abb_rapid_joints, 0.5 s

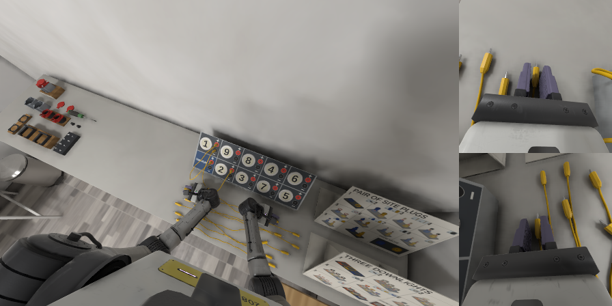R joints -7 -8 -20 67 -64 -98 -55, 269 -208 23, -3 -88 -47, -100 3 1, 20. L joints -12 0 -19 75 -60 -94 -57, 251 279 22, 0 88 -47, 100 0 0, 19. Torso joints 590. Base. Head 20 69. Camera 212 19 913, 34 12 -93, 34 -94 0
T_ROB_R: MoveAbsJ [-7.3,-7.6,-20.1,67.2,-64.1,-97.6,-54.6], vmax, fine, tool0;
T_ROB_R: g_MoveTo 19.8;
T_ROB_L: MoveAbsJ [-11.9,0.5,-19.4,75.2,-59.7,-94.3,-57.3], vmax, fine, tool0;
T_ROB_L: g_MoveTo 19.4;
Set_torso [589.6];
Set_base [0.0,0.0,0.0];
Set_head [20.1,68.9];

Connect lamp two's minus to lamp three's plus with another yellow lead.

T_ROB_R: MoveAbsJ [-7.3,-7.6,-20.1,67.3,-64.1,-97.7,-54.7], vmax, fine, tool0;
T_ROB_R: g_MoveTo 0.0;
T_ROB_L: MoveAbsJ [-11.8,0.5,-19.4,75.0,-59.6,-94.2,-57.2], vmax, fine, tool0;
T_ROB_L: g_MoveTo 0.4;
Set_head [20.2,68.8];
